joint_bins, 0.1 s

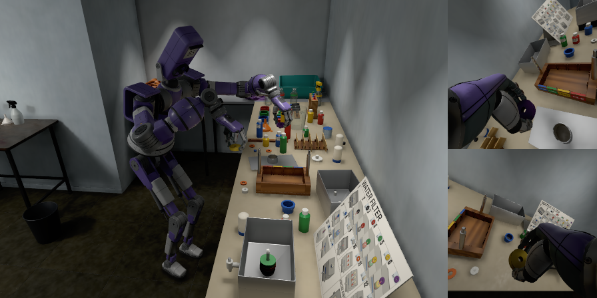R joints 101 49 -54 108 58 -93 48, 559 -201 274, 0 0 -100, 100 0 0, 40, tips 15 19 124, 25 74 125, 6 75 125, -10 43 56. L joints 99 49 -57 95 64 -78 25, 601 212 232, 0 1 -100, -96 26 1, 41, tips 15 -20 124, 24 -75 125, 6 -75 125, -10 -43 56. Torso joints 435. Base. Camera 1138 -1224 818, -48 77 -43, 86 51 -4

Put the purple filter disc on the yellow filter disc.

128 128 128 128 128 128 128 69 128 128 128 128 128 128 128 128 128 128 128 128 128 128 128 128 128 128 128 68 128 128 128 128 128 128 128 128 128 128 128 128 128 128 128 128
